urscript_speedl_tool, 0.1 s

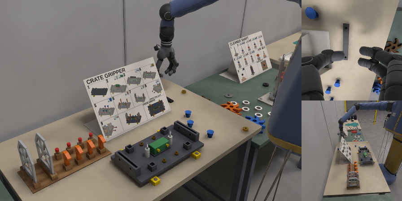R 90 794 1651, -1 100 -1, 75 1 67, 31, tips 0 -28 159, 15 26 160, -15 26 160. Base. Camera 919, 1 50 86, 100 -1 0

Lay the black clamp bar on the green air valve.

speedl(in_tool([-0.031, -0.064, 0.191, 0.03, -0.04, 0.01]), a=5)
rq_move(203)
set_thumb([0.000, 0.000, 0.000])
set_index([0.000, 0.000, 0.000])
set_middle([0.000, 0.000, 0.000])
set_base([0.000, 0.000, 0.00])
